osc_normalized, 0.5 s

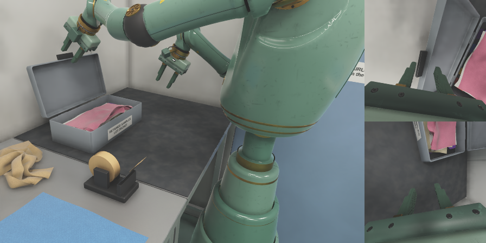R 398 -137 171, 42 -3 -91, 91 -6 42, 43. L 687 41 266, 65 -5 -76, -76 7 -65, 42. Base. Camera 57 779 455, 24 -88 -42, -95 -30 9

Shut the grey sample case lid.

[0.000, 0.000, 0.000, 0.000, 0.000, 0.000, 0.23, 0.037, -0.003, -0.036, 0.000, 0.000, 0.000, 0.23, 0.000, 0.000, 0.000]
